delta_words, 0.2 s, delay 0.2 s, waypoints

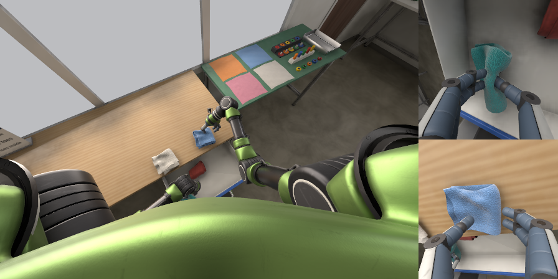R 4 794 417, -16 99 -6, 91 17 37, 50, tips 0 -34 146, 12 33 147, -12 33 147. L -128 908 42, -33 91 -25, 82 40 40, 8, tips 0 15 144, 12 -10 146, -12 -11 146. Base. Head -5 66. Camera 1663, 0 91 41, 100 0 0

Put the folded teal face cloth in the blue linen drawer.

R right 0 tipaway 0 close 1t500500500i500500500m500500500 L right 1 down 4 away 1 tipaway 0 close 8t500490497i500510496m500508497 B500500500 E500500
